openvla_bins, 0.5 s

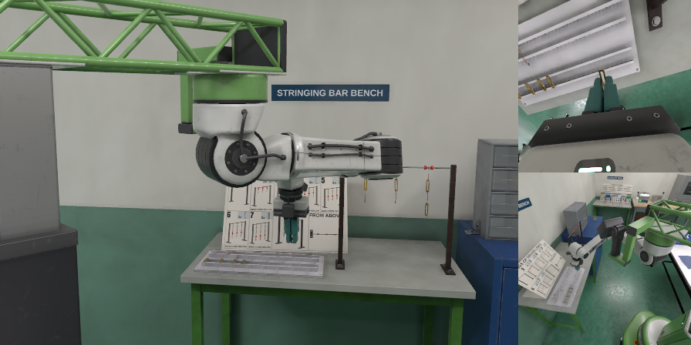R 96 191 1525, 4 97 26, 96 3 -28, 7. Base. Camera 1337, 0 -99 -14

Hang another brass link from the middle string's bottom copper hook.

187 117 116 194 150 106 1 128 128 128
